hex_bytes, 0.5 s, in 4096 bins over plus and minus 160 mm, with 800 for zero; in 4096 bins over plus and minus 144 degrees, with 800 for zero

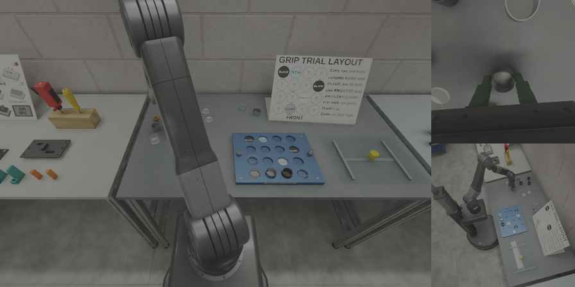R -149 645 634, 0 100 0, 100 0 0, 38. Base. Head 0 49. Camera 670, 0 75 66, 100 0 0

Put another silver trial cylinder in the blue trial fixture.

78297A5F8800800800B07800800800800800
